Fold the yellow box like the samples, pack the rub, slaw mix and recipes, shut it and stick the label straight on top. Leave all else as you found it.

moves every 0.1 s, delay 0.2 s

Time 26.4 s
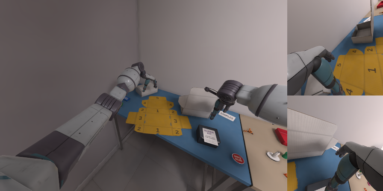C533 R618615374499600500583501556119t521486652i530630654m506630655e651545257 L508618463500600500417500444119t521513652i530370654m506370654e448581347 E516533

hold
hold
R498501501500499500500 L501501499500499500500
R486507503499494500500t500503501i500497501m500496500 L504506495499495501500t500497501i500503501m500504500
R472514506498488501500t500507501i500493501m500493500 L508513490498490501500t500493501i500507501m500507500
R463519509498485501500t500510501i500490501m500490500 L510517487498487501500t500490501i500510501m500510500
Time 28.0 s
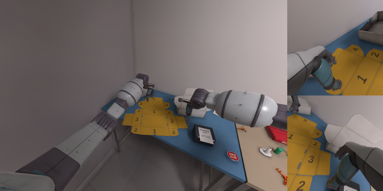C533 R577634385498600491540510591094t521502654i530615655m506616654e640552275 L512635450497600492453492412065t522485653i530399655m506400654e444602337 E515533

R463518509498484502500e483509517 L510517487498487502500t500499500i500501500m500501500
R463517509498484502500e482509518 L510515487498487502500t500498500i500501500
R465518508498485502500e483510517 L509518487498488502500
R477513505499491501500 L507512492498492501500
R491503503
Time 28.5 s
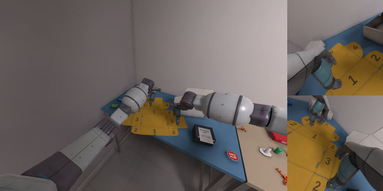C533 R559643390499599487513514598096t521500654i530616655m506616654e632557285 L517643444497599488474487404061t522483653i530402655m506402655e447608333 E515533

hold
hold
hold
hold
hold
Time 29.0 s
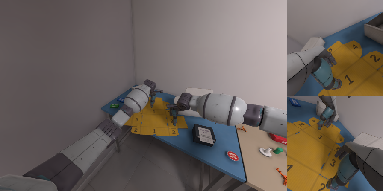C533 R555645391499599486508514599096t521500654i530616655m506616654e629558288 L518645442497599486479486403061t522483653i530402654m506402655e449610332 E515533

R500500501
hold
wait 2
L500500501
hold
R500506500 L500506500
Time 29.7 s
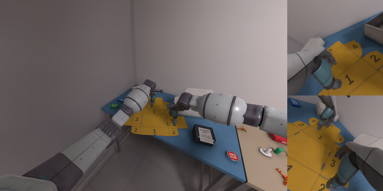C533 R555645391499599486508514599096t521500654i530616655m506616654e629558288 L518645442497599486479486403061t522483653i530402654m506402655e449610332 E515533

R500515499 L499516500
R500523498 L499523499
R500523499 L499523500
R500518499 L500517500
R500512499 L500513500
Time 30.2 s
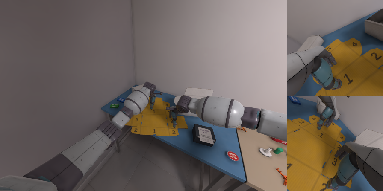C533 R555651390499599486508514599096t521500654i530616655m506616654e628561288 L517651442497599486479486403061t522483653i530402654m506402655e449611331 E515533

R500509499e498501501 L501509499
R500508500 L500507500
R500506500 L500506499
R500505500
L500506499
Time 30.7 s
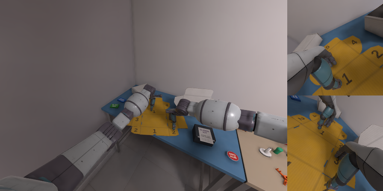C533 R555656391499599487508513599095t521500654i530615655m506616654e627564288 L518656443497599487479487403060t522483653i530402654m506402655e449613330 E515533

hold
Ri500501500
R499504499 Li501500501
R491503494498503500500 L497505498499503501500
R482503488498506500500i501501500 L494503496498507501500
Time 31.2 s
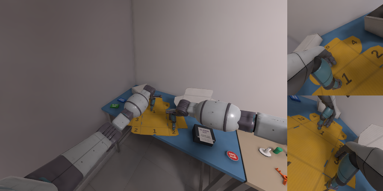C533 R555657391499599488508512599096t521500654i530616655m506616654e627565289 L518656443498599488479488403061t522483653i529402654m506402654e449613330 E515533

R475503484498508500500i501500499 L492504494498509501500
R474503483498508500500i501499499m501498501 L491504493498509501500
R474503483498508501500m501497501e491503508 L492504493498509501500i500502500
R474503483498508501500 L492504493498509501500i500503500
R475503484498508500500i499500501m501497501 L491504493498509501500
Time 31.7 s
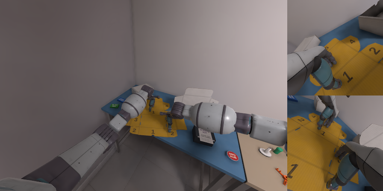C533 R546656384498599488519512597097t521500654i530616654m505618654e626567289 L515656440496599489468488406062t522483653i530400655m506402654e445615329 E515533

R474503484497508500500 L491504492498509501500i499503500
R473503483497508501500 L491504491498509501500
R472503483498508501500m501498501 L491504491498509500500
R472503483498508501500e484506511 L491504491498508500500i500503499
R472503484498508500500e482505513 L492504491498508501500
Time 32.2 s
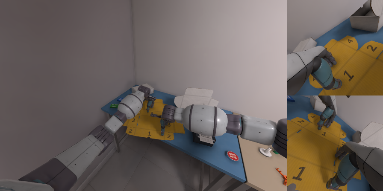C533 R534656376496599488533512593096t521500654i529616655m506616654e621569293 L511656436494599489454488412061t522483653i530401655m506402654e439617327 E515533

R472503485498509500500e482506512 L492504490499509501500
R471504485498509501500e481509511 L491503490499509501500
R471503485498508501500 L490503489499509501500
R473504485498507501500 L491503490498508501500i501499501
R481504490499505501500 L494503493499506500500m500499500
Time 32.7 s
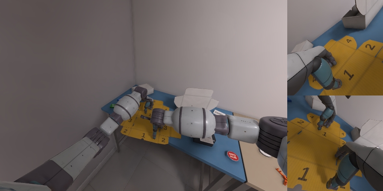C533 R521656370494599489546512588096t521500654i529616655m506616655e612572298 L507656432493599490443488419060t522483653i529404654m506402654e433619325 E515533

R492502496 L497502497
R498495499 L500495499i500499500
R500486500m500499500 L501487500498500501500
R500479500e503487502 L501479501499500501500
R500479500m499501500e502485502 L500478500
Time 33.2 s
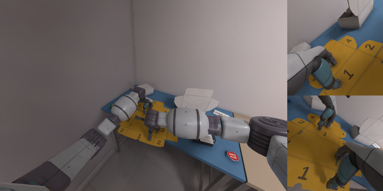C533 R514655365493599489552513584095t521500654i529616655m506615655e607575301 L505655429492599490437487424061t522483653i530403655m506401654e429620324 E515533

R499488499499500500500m500501500 L499488499
L499496499
R500500500
hold
R500500500
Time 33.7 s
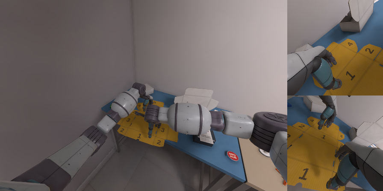C533 R514648366493599488552514584096t521500654i529616655m506616655e608570302 L505648430491599490437486424061t522483653i530402655m506401654e429617326 E515533

hold
hold
R499502499 L500502499
R499502499 L500503499
hold
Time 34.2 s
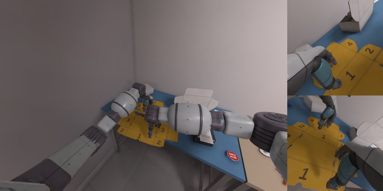C533 R514648366493599488552514584096t521500654i529616655m506616655e608570302 L505648430491599489437486424061t522483653i530402655m506401654e429617326 E515533

R500501499 L500501499
hold
hold
R518502508500496500500 L478503507500496500500
R535503516500493500500 L457504514500492500500
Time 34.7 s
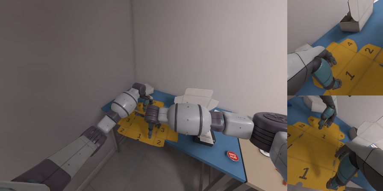C533 R514649365493599488552514584096t521500654i529616655m506616655e608570302 L505648429491599489437486424061t522483653i530402655m506401654e429617326 E515533

R548503522500491500500e532490480 L442505518500490500500m500501500
R547503521500491500500e529490480 L444504517500490500500
R547503521500491500500e528491480 L443504517500490500500
R546504520500491500500e525493480 L446505517500490500500
R545505520500491500500e522494482 L459513512500493500500
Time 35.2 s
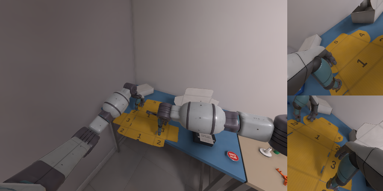C533 R532650373495599487541514590096t521500654i529616655m506616655e618567295 L483650436493599488448486416060t522483653i530402655m506402654e420617324 E515533

R542505519500492500500e519496484 L474519508500495501500
R529512513500494501500e511502489 L490519503
R515518506 L497515501
R504516502
R500511500
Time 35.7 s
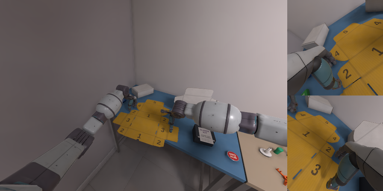C533 R550652381496599486529515595096t521500654i529616655m506616655e628565287 L468656440494599487456486411060t522483653i530402655m506402654e413617323 E515533

R498507499 Li500499500
hold
Rm500501500 L500503500i499499500
R500503500
L500503500
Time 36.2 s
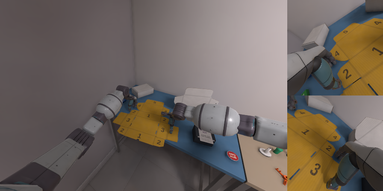C533 R551657382496599487529513595096t521500654i529616655m506616655e628568287 L468657441494599488456487411061t522483653i530402654m506402654e413617323 E515533

R496503497 L503503501
R490503492 L508503503
R485503488499501500500i501500500 L511503506499502500500
R484503488499504500500 L509502508499504500500
R485502490499506500500e493502506 L505502510500506501500i501497501
R485502491498507501500m500498501e493501507 L503502510500507501500m500499500
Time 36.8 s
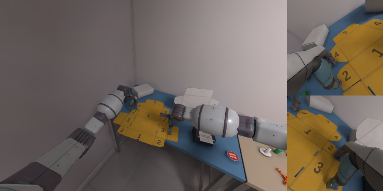C533 R548657380496599488529513595097t521500654i530616655m506618654e627569287 L471657442494599488455487412060t522483653i529404654m506402654e415617324 E515533

R484502491498507501500 L502502509500507500500i501495501
R483502490498507501500i500499500 L502503509499507500500
R483503490499506501500i500499499m500497500 L503503509499507500500
R484503491499507500500 L503503509500507501500i500494500
R487503493498506500500m501497500 L503503506500506501500
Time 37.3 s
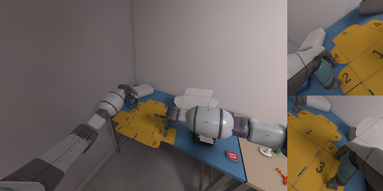C533 R541657375495599488540513591097t521500654i530616655m505618654e624570290 L472657446493599489446487417060t522483653i530404655m506401654e419613328 E515533

Li500494500
hold
Ri500501501m500498501 L500503501i500494501
hold
R499501500 L500502501
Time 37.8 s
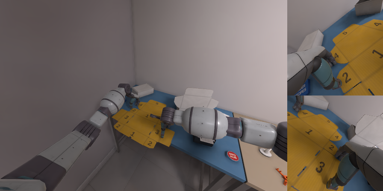C533 R536657372494599488546513588096t521500654i530616654m506616654e621572292 L473657448492599490439487422060t522483653i530402654m506401654e421610330 E515533

R501494499 L499495500
R503485499499499501500e506489498 L497486499
R505478499m500501500 L495478499i499500500
R505478498 L495477497i500504499
R503488497 L497488497
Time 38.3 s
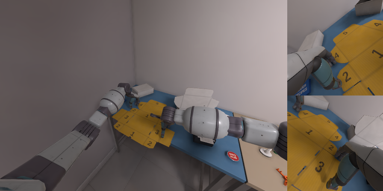C533 R537654371494599488546514588095t521500654i530617655m506614655e622570291 L472654447491599489440486422063t522483653i530397655m506401654e420610329 E515533

Rm500501500 L499497499499499500500
R500500501 L500501501i500501500
hold
hold
hold
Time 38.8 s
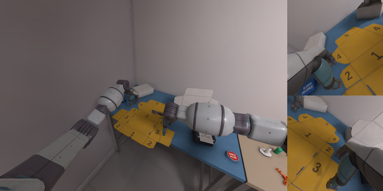C533 R538649371493599487545514588096t521500654i530617655m506616655e624567290 L471648447492599489440486421061t522483653i530401654m506401654e418608330 E515533

hold
R501501500 L500500500
hold
hold
R500500500
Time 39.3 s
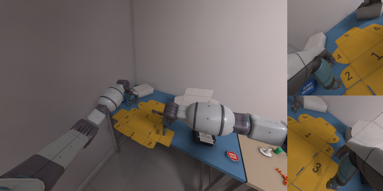C533 R538648371493599487545514588096t521500654i530617655m506616655e624567290 L471648447492599489440486421061t522483653i530402655m506401654e419608330 E515533

hold
hold
Lt505497501i500495500
Lt536478498i501477498m500485503
Lt561451483i504451488m500453500
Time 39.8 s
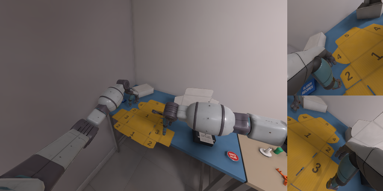C533 R538648371493599487545514588096t521500654i530617655m506616655e624567290 L471648447492599489440486421061t522483653i530402655m506401654e419608330 E515533

Lt558428461i506435471m500429484
Lt523420446i506450470m500434472
Lt488436455i503476481m500460474
Lt481464474i502491491
Lt490489492i501500500
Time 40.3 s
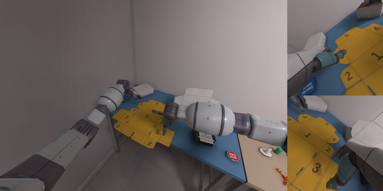C533 R538648371493599487545514588096t521500654i530617655m506616655e624567290 L471648447492599489440486421050t593396607i536329626m506321636e419608330 E515533

Lt498499500i499520513m501511509
Lt503504503i497550517m501541520
Lt503505505i496561506m501564513
Lt503505504i497547493m500559499
Lt505505503i499522493m500535493
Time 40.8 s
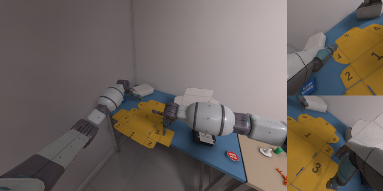C533 R538648371493599487545514588096t521500654i530617655m506616655e624567290 L471648447492599489440486421002t578376594i535364639m507343646e419608330 E515533

Li500509496
Lt502502501i500503498m500507496
hold
R501505491504500498500 L511500501502500499500
R503514475510499495500e509508489 L532498503504500497500
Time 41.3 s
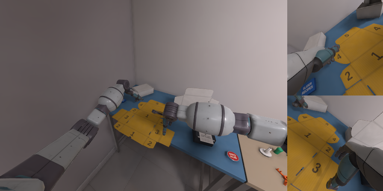C533 R538648371493599487545514588096t521500654i530617655m506616655e624567290 L471648447492599489440486421000t583382598i533399630m507394638e419608330 E515533

R504521469512499494500e510512487 L551497503506500495500
R503521477508499496500 L558495504507500495500
R502517490504500498500 L557495505508500495500e524505501
R500514497 L555497506508500495500
R499510500500500500500 L554498506507500494500
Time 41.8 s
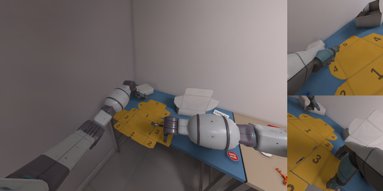C533 R539655363500600500545500589096t521500654i530617655m506616655e627571287 L490647450498600497440496420000t583382598i533399630m507395637e426610331 E515533

R499507501 L556497505507500494500
R501507500 L556496505508500495500
Rt501504500i500498500m500499500 L557497504508500495500
Rt501507501i500496501m500498500 L555498506508500495500
L554499507507500495500
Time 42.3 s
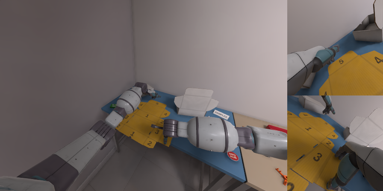C533 R540658363500600501545499589097t521499653i530616655m506616654e627573286 L519645453507599509440511421000t583382598i533399630m507395637e441612331 E515533

Rt500505501i500499500m500499500 L548505510506500495500
L539513513505500496500
Rt501506500i500499499m500498500 L527522516
Ri500499500 L517527518
L509523514
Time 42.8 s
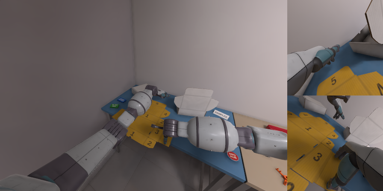C533 R539658363500600501545500589095t521499653i530614655m506616654e627573286 L542647457514597518442523422000t583382598i533399630m507395637e457610331 E515533

Rt500504501m500499501 L504513508
Ri500501500
Rt500503501
L499500501
Ri500501500
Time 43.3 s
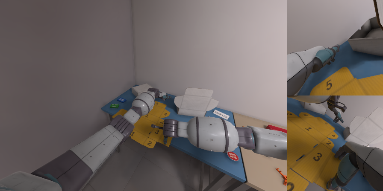C533 R540658363500600501545499589095t521499653i530613655m506616654e627573286 L546655461514597519442524422000t583382598i533399630m507395637e466604333 E515533

hold
L500500502
Rt501505500i500499500 L501500504
hold
hold
Rt501504501
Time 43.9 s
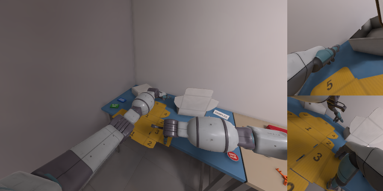C533 R540658363500600501545499589096t521499653i530614655m506616654e627573286 L546654462514597519442524422000t583382598i533399630m507395637e466603333 E515533

Rt500503501i500501500
hold
R500505499503500498500t500502500 L500501501
R499504497506500496500
R498503496509500494500t501504500
R498503496511500493500t501503501e494505504
R498503496511500493500 L498501497
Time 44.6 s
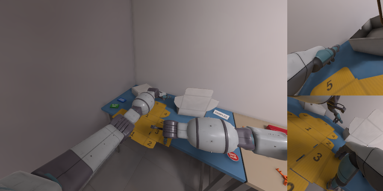C533 R539658362502600504545495589096t521499653i530614655m506616654e626574286 L546655462514597519442524422000t583382598i533399630m507395637e467603333 E515533

R498503496511500493500t500502501 L495503493
R498504497508500495500 L493506489
Rt500505500i500499500 L493505489
R501506501t501507500i500497500m500498500 L493504489
Rm500497500 L493504489
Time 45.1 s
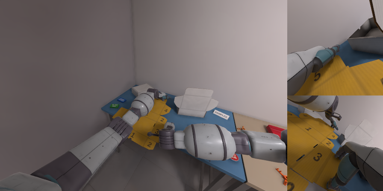C533 R539656361512597520543477587095t521500654i530614655m506616655e624576288 L545655459514597519442524422000t583382598i533399630m507395637e463607332 E515533

R502506501t501505501i500499500m500498500 L494497491
Rt501504501i500501500m500499500 L495487494
Rt501502500i500502500 L497478496
Ri500502500 L497478495
Rt501502500i500502500 L497478494
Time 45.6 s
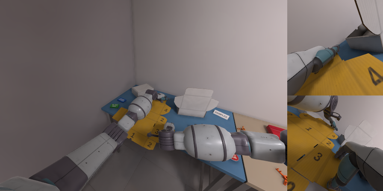C533 R539657361512597520543476587093t520501653i530612655m506616654e624576288 L541654454514597520442524422000t583382598i533399630m507395637e457614328 E515533

Rt501501501 L496477494500500500500
R502506501500500500500 L495471492e486500501
R502507502498500501500m500501500 L493466489i500501500
R503508503494501503500 L489459482
R504509504490501505500t501503500i500499500m500500501 L484458475
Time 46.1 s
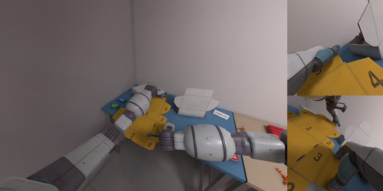C533 R539657361512597521543476587095t520500653i530615655m506615654e624576288 L539641451514597520442524422000t583382598i533399630m507395637e452615328 E515533

R504509504489500506500t501505500i500498500e505495497 L480458468500500499500
R504509504489500506500e505495498 L477460464
R503509503492500505500t501504501e503497498 L476463460501500498500
R503508502494500504500t501503501i500501500 L475466459503500498500
Rt501502500 L473470457504500497500i501500500
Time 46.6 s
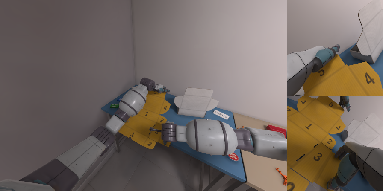C533 R539658362505600508544491589094t520500653i530614655m506615654e626573287 L532622440515597521442526423000t583382598i533400630m507395637e439618326 E515533

Ri500502500m500501500 L472475455504501497500
L471480453503501496500
Rt501502500 L471484451503500496500i500501500
R501507500 L470489450503500497500
R501508500t501501501 L469493450
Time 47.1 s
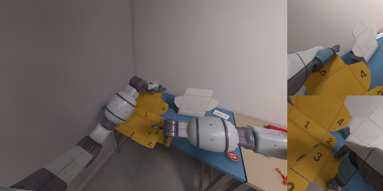C533 R540658363500600501544499590095t521500653i530615655m506615654e627573286 L518606416520594528444535425000t583382598i534399630m507395637e422627316 E515533

R501509500 L469498450
L469502451498500501500i499501499
L470506452495500502500
Rt501503500 L470509453493500504500
Rt501504500i500499500m500501501 L473519457490501507500
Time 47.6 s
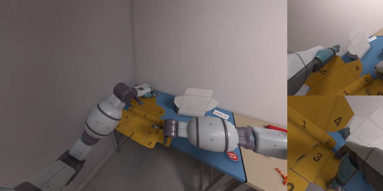C533 R540658363500600501544499590095t521499653i530615655m506614654e627573286 L502602391523592532445539426000t583382598i533400630m507395637e404634302 E515533

L476529462486501510500
Rt501503501 L482542473484500511500
L489551484484500511500
Ri500501500 L496557494488500509500
Rt501502500 L499555499493500505500i500500501
